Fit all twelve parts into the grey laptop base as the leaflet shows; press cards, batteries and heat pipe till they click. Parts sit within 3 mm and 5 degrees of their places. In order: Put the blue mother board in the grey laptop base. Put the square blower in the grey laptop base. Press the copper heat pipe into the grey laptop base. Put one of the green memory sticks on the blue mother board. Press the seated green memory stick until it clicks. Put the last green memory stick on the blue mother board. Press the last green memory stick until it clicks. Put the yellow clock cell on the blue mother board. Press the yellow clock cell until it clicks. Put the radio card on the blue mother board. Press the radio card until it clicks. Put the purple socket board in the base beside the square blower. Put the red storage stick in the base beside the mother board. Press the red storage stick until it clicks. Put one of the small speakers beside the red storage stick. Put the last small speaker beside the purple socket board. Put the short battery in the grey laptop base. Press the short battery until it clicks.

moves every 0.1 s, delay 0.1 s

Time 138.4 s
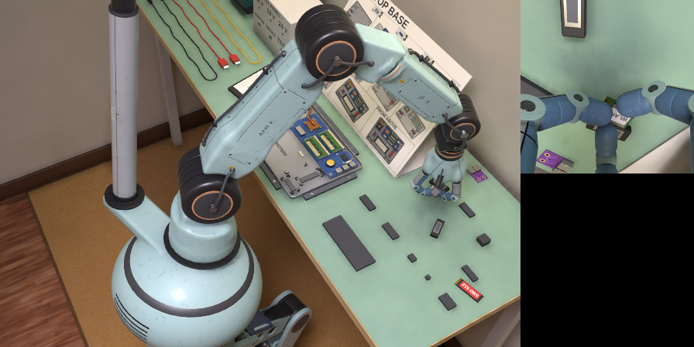C550 R596788474505600501442502581011t500495631i516508631m484508631e526672467

R462499503501502500500
R461499504i494500497
R461499506500502501500
R461499509
R463499511500502501500
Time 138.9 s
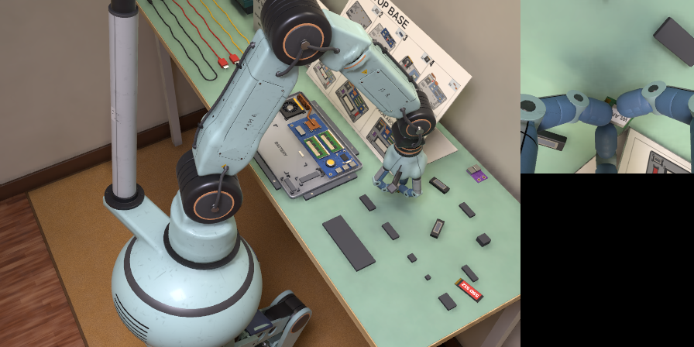C550 R575787477506600502444502583011t500495631i516508631m484508632e512663467

R465500513500502502500
R466500516500502502500
R468501521501502502500
R471501526501503502500m507499496
R476502530501503503500
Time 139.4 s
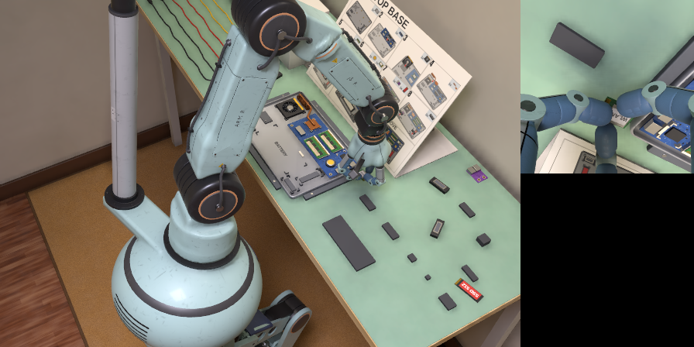C550 R557787486504600502448501585011t500495631i516508631m484508632e501659468

R481504532500502504500
R489505531500502503500
R494506527501502502500
R497506520i493500497
R499506513
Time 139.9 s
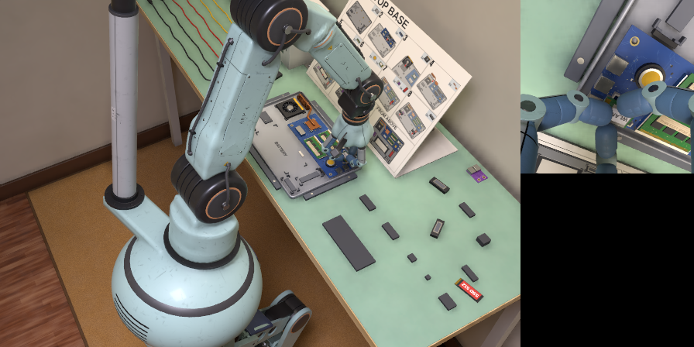C550 R550790502500600502451498587011t500495631i516508631m484508632e501660472

R500504506500500501500
hold
Ri493499497
hold
hold
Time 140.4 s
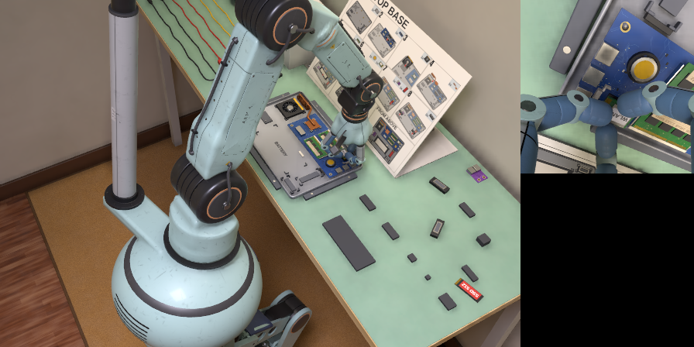C550 R549791504499600502451498587011t500495631i516508632m484508631e503661474

hold
R500501499i493499496
R500503499500500499500
R500504499
R500504500
